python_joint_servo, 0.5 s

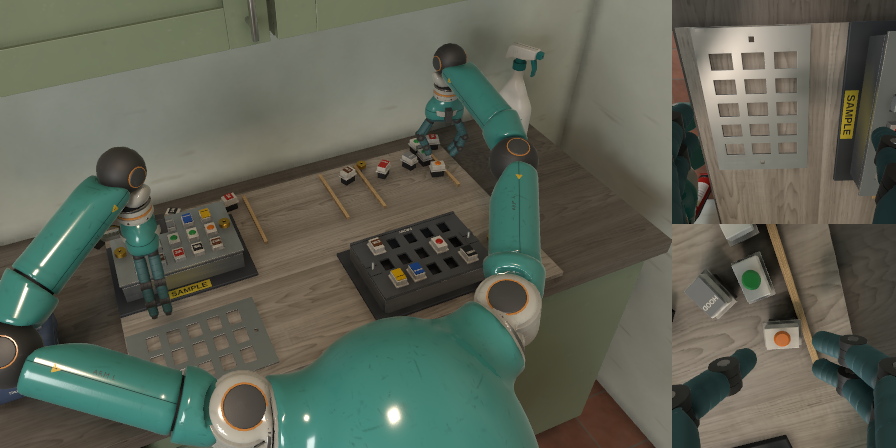R joints 124 67 -79 40 -83 104 -71, 637 -430 999, 0 1 -100, -29 -96 -1, 41, tips 0 -29 146, 12 29 147, -12 29 147. L joints 145 94 -79 112 -57 111 50, 395 290 1091, 0 0 -100, 100 -9 0, 126, tips 0 76 146, 12 -74 147, -12 -74 147. Torso joints 367. Base. Camera -437 275 1880, 70 -28 -66, -39 -92 -3
right.servo_j([2.170, 1.169, -1.382, 0.701, -1.454, 1.819, -1.242])
right.gripper.move(0.041)
right.move_thumb(0.000, -0.029, 0.146)
right.move_index(0.012, 0.029, 0.147)
right.move_middle(-0.012, 0.029, 0.147)
left.servo_j([2.539, 1.637, -1.381, 1.947, -0.991, 1.929, 0.872])
left.gripper.move(0.126)
left.move_thumb(0.000, 0.076, 0.146)
left.move_index(0.012, -0.074, 0.147)
left.move_middle(-0.012, -0.074, 0.147)
torso.move(0.367)
base.move(0.000, 0.000, 0.000)

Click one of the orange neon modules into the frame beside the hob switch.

right.servo_j([2.094, 1.198, -1.374, 0.803, -1.445, 1.745, -1.202])
right.gripper.move(0.035)
right.move_thumb(0.000, -0.024, 0.146)
right.move_index(0.012, 0.024, 0.147)
right.move_middle(-0.012, 0.024, 0.147)
left.servo_j([2.539, 1.638, -1.380, 1.948, -0.991, 1.929, 0.872])
